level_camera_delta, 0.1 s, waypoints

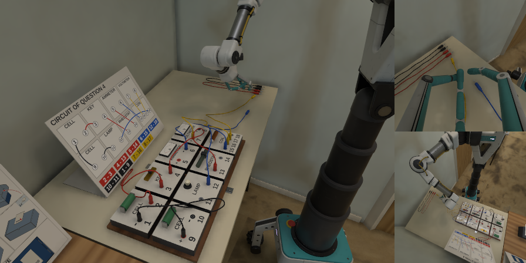R 216 596 1126, 54 70 47, 9 51 -86, 20, tips 0 -1 198, 23 13 199, 18 -11 178. Base. Camera 711, 0 60 80, 100 0 0

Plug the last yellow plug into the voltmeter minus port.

R520570580500499500499i500501500m499500500 B500500500
